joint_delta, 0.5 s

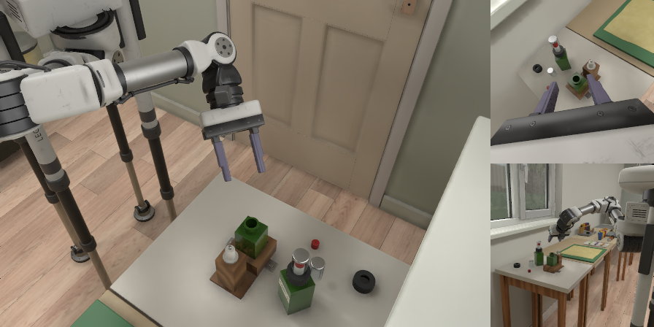R joints 50 112 -79 140 -111 99 114, 663 58 214, 68 -30 -67, -41 -91 -1, 55. Torso joints 594. Base. Camera 1055 -293 780, -51 47 -72, 68 73 -1

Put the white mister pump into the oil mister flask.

R593463387497321409453482 B500500500
